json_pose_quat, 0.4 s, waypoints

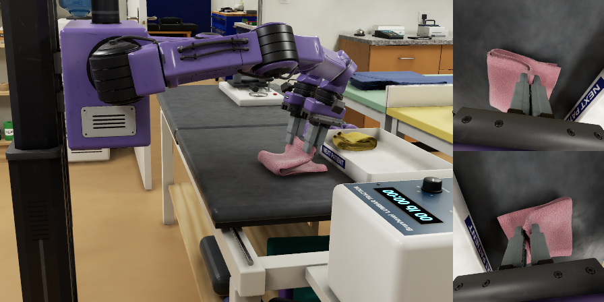R 545 -20 65, -26 4 -97, -96 -8 25, 13. L 528 73 64, -25 -8 -97, 96 8 -26, 7. Base. Camera 38 -1263 439, 22 94 -28, 98 -22 1
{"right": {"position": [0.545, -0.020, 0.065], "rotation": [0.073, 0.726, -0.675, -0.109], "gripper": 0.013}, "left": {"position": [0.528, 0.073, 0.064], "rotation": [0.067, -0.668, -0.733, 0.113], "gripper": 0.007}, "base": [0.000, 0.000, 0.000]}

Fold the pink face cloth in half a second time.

{"right": {"position": [0.553, -0.019, 0.049], "rotation": [0.057, 0.732, -0.673, -0.091], "gripper": 0.007}, "left": {"position": [0.527, 0.073, 0.048], "rotation": [0.047, -0.670, -0.733, 0.101], "gripper": 0.004}, "base": [0.000, 0.000, 0.001]}
